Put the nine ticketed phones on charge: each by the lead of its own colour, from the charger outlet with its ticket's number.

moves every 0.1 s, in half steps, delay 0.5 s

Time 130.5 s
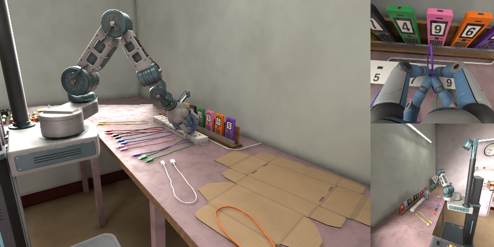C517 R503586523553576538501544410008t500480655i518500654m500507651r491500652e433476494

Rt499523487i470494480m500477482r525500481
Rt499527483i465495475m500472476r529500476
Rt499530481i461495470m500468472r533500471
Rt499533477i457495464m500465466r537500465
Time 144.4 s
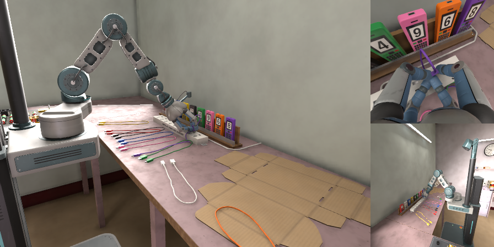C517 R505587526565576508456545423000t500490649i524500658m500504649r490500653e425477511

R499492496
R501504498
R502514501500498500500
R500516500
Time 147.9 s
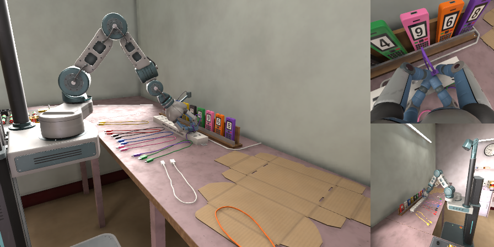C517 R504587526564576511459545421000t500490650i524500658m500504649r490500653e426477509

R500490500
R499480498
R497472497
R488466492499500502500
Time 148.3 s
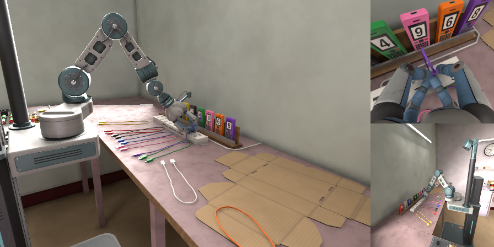C517 R504587526564576511459545421000t500489650i525500658m500504649r489500653e426476509

R479464485498498506500
R469470478498496514500
R461480471495494524500r529500478
R455488468493490531500t500515491i454500466m500475480r533500473
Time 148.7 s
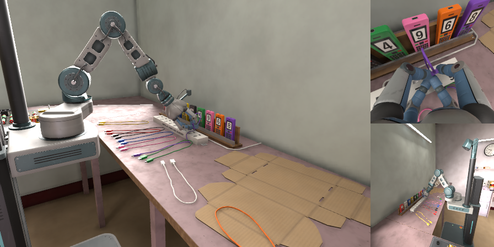C517 R504584525564576511459546421000t500489650i525500658m500504649r489500653e424475509

R454494465493490536500t500518488i451500460m500472475r536500468
R454496465493490538500t500521485i447500454m500469470r540500462
R454498465491488537500
R456498466489488536500i448500454
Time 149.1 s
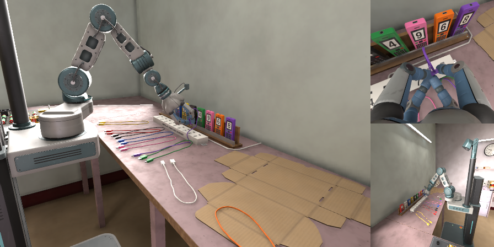C517 R499578522559580511458541419000t500489650i525500658m500504649r489500653e417470505

R456498466489488536500m500469470
R455498468487488536500
R455500468487488538500
R455502468487490538500
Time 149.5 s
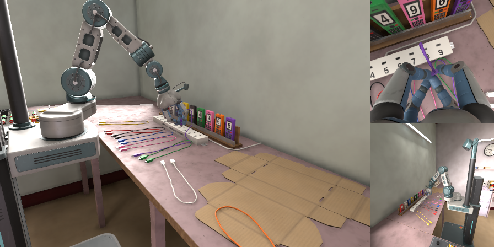C517 R488577515536593509456526414000t500490650i524500658m500503649r489500653e413466501

R458504466485490535500
R457508468485488535500
R457514470483488535500
R457518468483488535500
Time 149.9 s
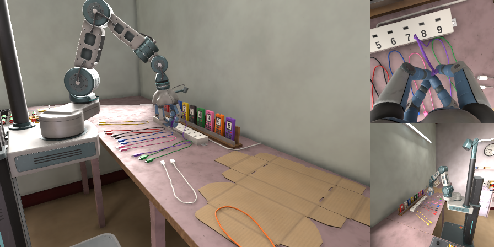C517 R478576507511599503459508409000t500490650i524500658m500503649r489500653e415465499

R457518468483490535500
R457518470481490534500t500519487i450500458m500471473r537500466e546526522
R457520470480488532500t500515491i455500466m500476480r532500473
R454522472480488532500t500514492i457500469m500478482r530500476
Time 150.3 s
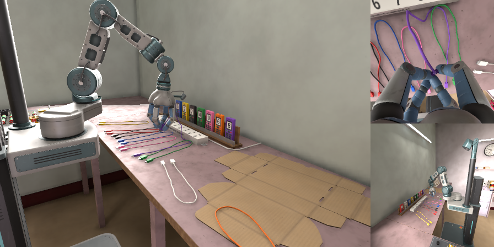C517 R468577500485599493467488406000t500490650i524500658m500503649r489500653e421466499

R456522472480488532500t500517489i453500463m500474477r534500470
R458522473478488531500t500514492i457500468m500478482r531500475
R458522475479488529500t500512493i459500471m500480484r529500478
R463522476482490526500
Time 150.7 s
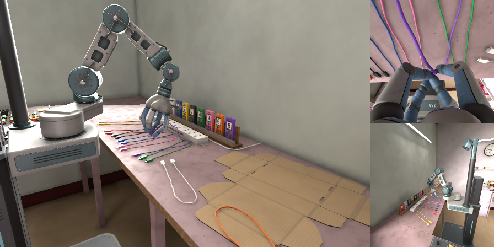C517 R458581493463590479480470407000t500490650i524500658m500503649r489500653e430471502

R472522481485492521500
R483522488490496512500
R491522495
R498522499
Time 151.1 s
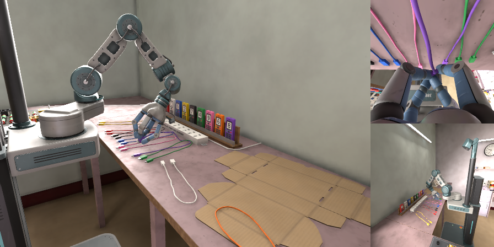C517 R448585487446576462497454411000t500489650i524500658m500504649r489500653e441477508

R500520500
R502516501500500500500
R500510500
Rt500514492i457500469m500478482r531500475
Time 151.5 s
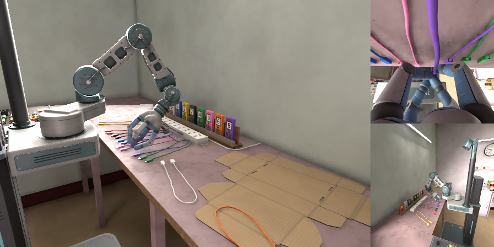C517 R443589483440564453507446416000t500489650i525500658m500504649r489500653e449485513

Rt500517489i453500463m500474477r535500470
Rt500520486i450500457m500470472r538500464
Rt500521485i448500455m500469470r540500462
Rt500516489i457500469m500475478r532500473
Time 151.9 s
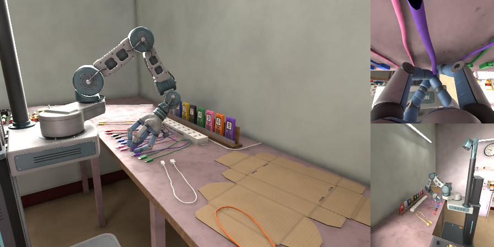C517 R443593483439564453507445417000t500489650i524500658m500504649r489500653e451488513

Rt500506497i484500493m500491494r512500493
Rt500499500i501500500m500501500r499500500
Rt500497501i503500500m500503501r497500500
Rt500495501i505500500m500505501r496500500
Rt500488504i506500500m500516505r489500501
Rt500484505i507500500m500519506r488500502
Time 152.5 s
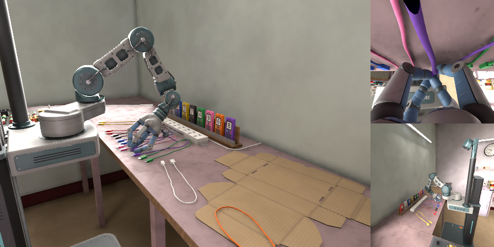C517 R443593483440564453507445417000t500489650i524500658m500503649r489500653e451488514

Rt500483506i508500501m500518506r489500502
Rt500488504i510500502m500512504r493500502
Rt500487504i510500502
Rt500490503i507500502
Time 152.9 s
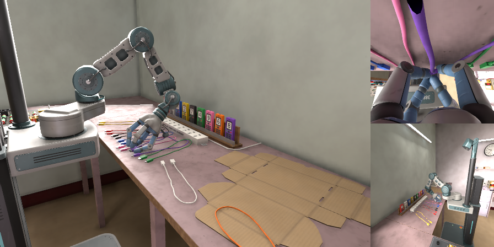C517 R442593483439564453507445417002t500484651i525500657m500506650r485500655e451488514

Rt500499501i496500499m500494498r507500497
Rt500506498i486500495m500484493r517500493
Rt500513495i477500490m500475488r525500488
Rt500495503i506500503m500507503r493500503
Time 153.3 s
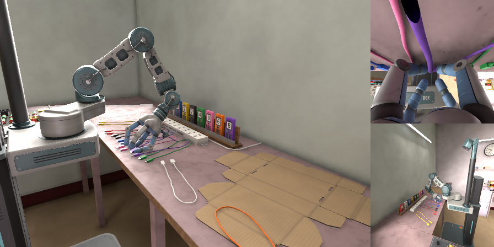C517 R442593483439564453507445417032t500474655i526500656m500525656r473500656e451489513

Rt500492504i512500505m500515506r485500506
Rt500491504i514500505
Rt500490504i512500504
Rt500488504i514500504m500505501r495500501
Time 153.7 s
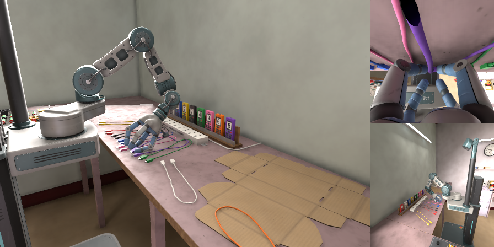C517 R442593483439564453507446416028t500475655i523500655m500522655r477500655e451489513

Rt500487504i515500503
Rt500486504i516500503
Rt500485504i516500504
Rt500485504i516500504
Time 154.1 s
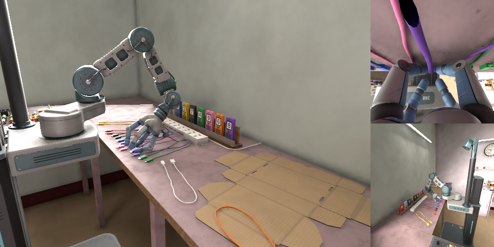C517 R443593483439564453507446416032t500475656i524500656m500526657r474500657e451488513

Rt500484504i516500504
Rt500484504i517500504
Rt500483504i517500504
Rt500483504i518500504
Rt500482504
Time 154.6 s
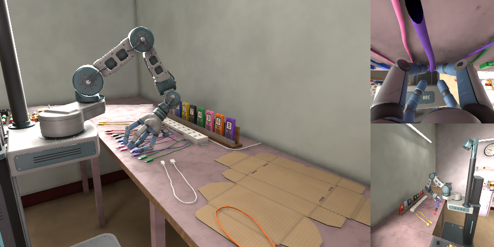C517 R442593483439564453507446416039t500473657i528500656m500531658r469500658e451488513

Ri518500505
Rt500482504i518500505
Rt500481504i519500505
R502508501502498499500
R500504500504498495500
R499494498507500490500t500482503
R499482498513500485500t500483503
R499474498513500483500t500488502
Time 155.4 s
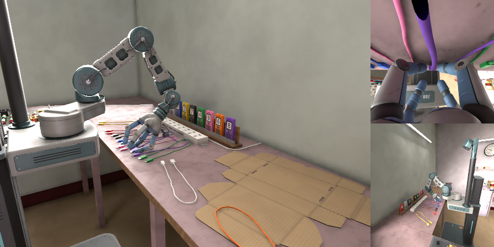C517 R442592483439564453507446416041t500470657i530500657m500531658r469500658e451488513

R496476499511500484500t500506498i491500497m500494497r506500497
R496482499507500490500t500527492i464500487m500477490r523500490
Rt500509498i487500497m500501500r499500500
Rt500504499i496500498m500503501r497500501
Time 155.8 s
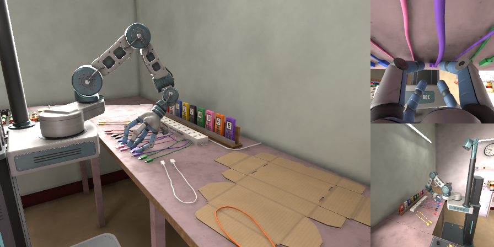C517 R442591483442569456505449414051t500461659i538500660m500531658r469500658e448485512

Rt500497502i509500503m500513505r487500505
hold
R500498500501500498500t500504500i497500501m500498501r502500501
R502494501504500495500t500505500
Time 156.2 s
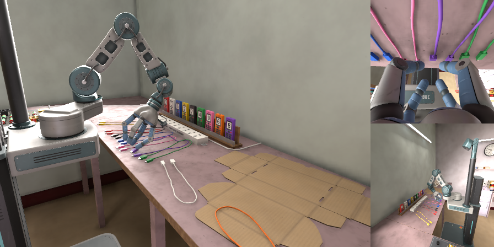C517 R442586483450577461501455411031t500469656i527500656m500520653r480500653e438476508

R502488501509500490500t500505500
R502482501513500483500t500502500i499500500m500501500r501500500
R500478500515500479500t500506497i490500496m500490496r510500496
R500482500513500483500t500502500i499500500m500500501r501500500
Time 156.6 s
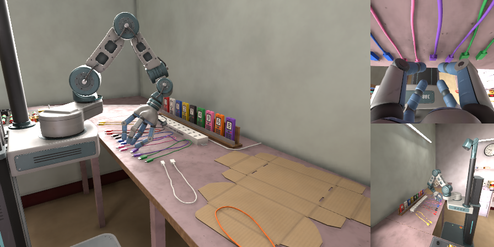C517 R442586483449577461500455411043t500468657i531500657m500530657r470500657e438476507

R502490501510500488500t500506498i490500496m500490496r510500496
R502496501t500512495i481500491m500482491r518500491
Rt500498501i503500501m500503501r496500501
Ri508500504r491500504
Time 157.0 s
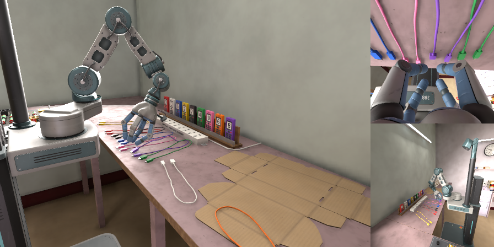C517 R443584483457584466497461408034t500473657i527500657m500526657r474500657e432472505

Rm500513506
R500502500t500495502i509500503m500509503r491500503
R502508501499502502500
R504514501497506503500t500498500i503500500
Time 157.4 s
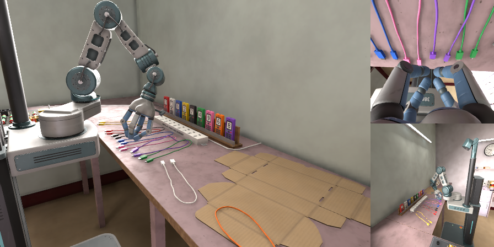C517 R443582483463589471494467406011t500483653i513500652m500513652r487500652e423467502

R506522502497510503500m500501500r499500500
R508526502497510503500
R506522502499508504500
R504514501
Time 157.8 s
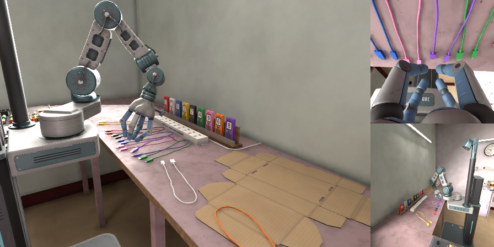C517 R443582483463588471494467406033t500474657i526500657m500526657r474500657e423468502

R502506501500502500500
hold
hold
R500502500
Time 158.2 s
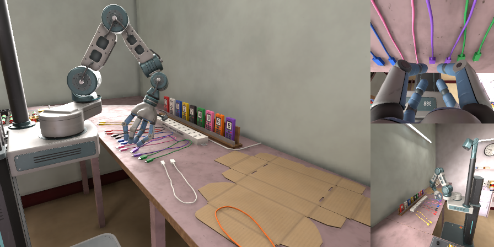C517 R444587484459587472489464407036t500472657i527500657m500527658r473500657e430471502

R500508500
R500514500
R500520500
R500522500
R500520500
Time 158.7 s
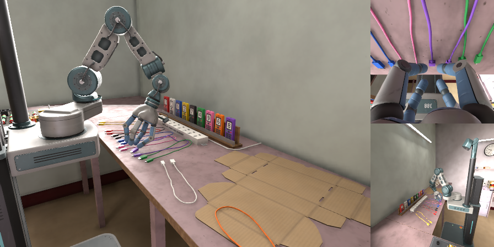C517 R444588484458586472488464407036t500472657i527500657m500527657r473500657e433472502

R500516500
R500510500
R500508500t500499501
hold
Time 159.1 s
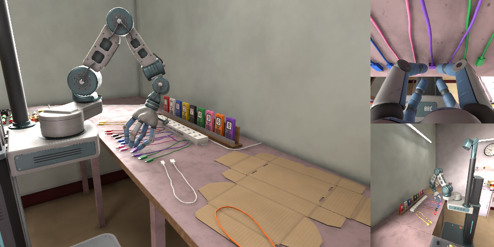C517 R444591484458586472488464407036t500472657i527500657m500527657r473500657e435473502

Rt500497502i503500502
R499506498i504500502
Rt500502502i499500502m500495500r505500500
Rt500503501i498500501
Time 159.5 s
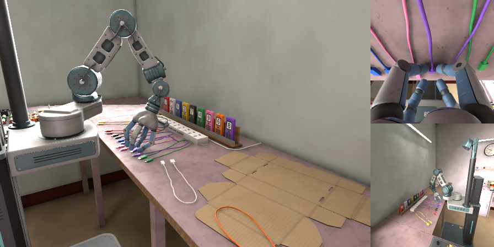C517 R444593484458586472488464407034t500474656i526500656m500527657r473500657e437475503

Rt500503501i497500501m500495500r505500500
Rt500498500i502500501m500495500r505500500
Rm500495500r505500500
Rt500504498i495500498m500494497r505500497
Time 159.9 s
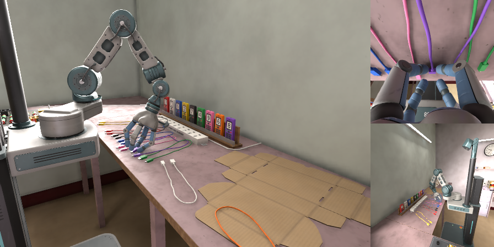C517 R444593484458587473488465407033t500475657i525500656m500527657r473500657e437475503

Rt500509497i489500495m500489494r511500494
Rt500512495i483500492m500485491r515500491
hold
Rm500493496r507500496
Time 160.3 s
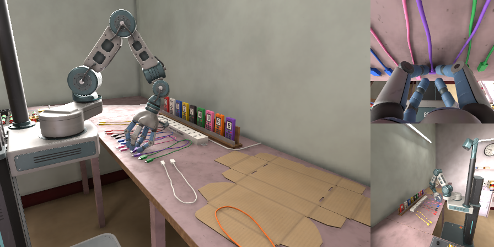C517 R444594484458587473488465407025t500478657i523500657m500522658r478500657e437475503

hold
hold
Rt500518491i473500485m500484490r516500490
Rt500527483i460500471m500471477r529500477
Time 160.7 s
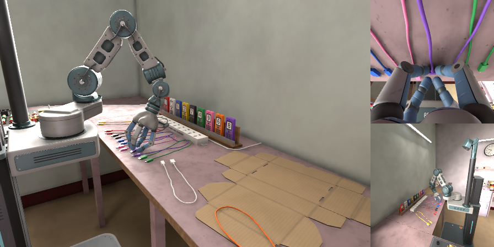C517 R444594484458587473488465407013t500480656i521500656m500512653r488500653e437475503

R498494499501500498500t500529481i458500468m500469474r531500474
R498482499504500495500i458500467
R502466501508500488500t500524486i463500475m500476481r524500481
R507456504512500483500t500518490i470500482m500483488r518500488
R521454515515500477500t500513494i478500488m500490494r510500494
R535460523518500474500t500512495i479500489m500492495r508500495
R546466528519500472500
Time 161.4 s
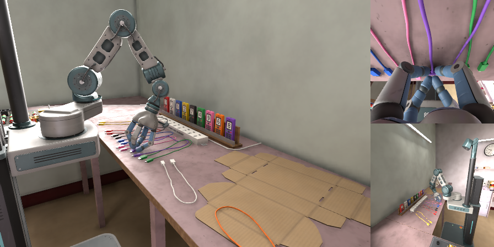C517 R444593484459587473487465407007t500481655i520500656m500508651r491500651e436475503

R549470531519500470500
R552472535520500468500
R554472537522500467500t500514493i476500487m500488493r512500493
R554476535522500467500i477500488m500489493r511500493
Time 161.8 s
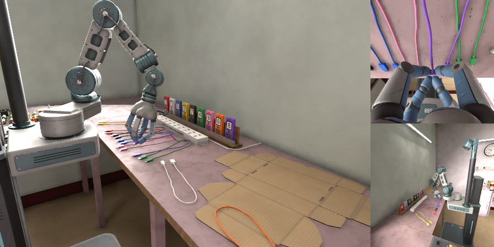C517 R448585486472594481483476404009t500481656i521500656m500509652r491500652e423467499

R552480535522500469500t500516492i474500485m500486491r514500491
R554490535522498469500t500519489i470500481m500482487r518500487
R556498536520498468500t500522487i466500477m500478484r522500484
R554508535522500469500t500525485i462500473m500475480r526500480e512506495
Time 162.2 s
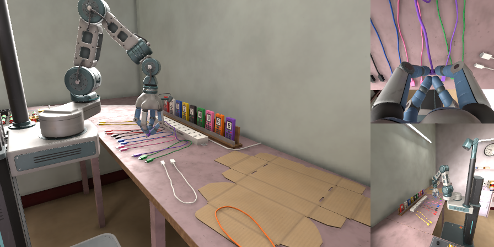C517 R459578494494600495480494402010t500480656i521500656m500509652r490500652e412463497

R554514535522500467500t500527483i458500468m500472476r529500476e520514489
R556514536522500467500t500528481i457500465m500470474r530500474e524516489
R556514536521500467500t500527482i457500466e535520488
R554516535520500468500e544522486
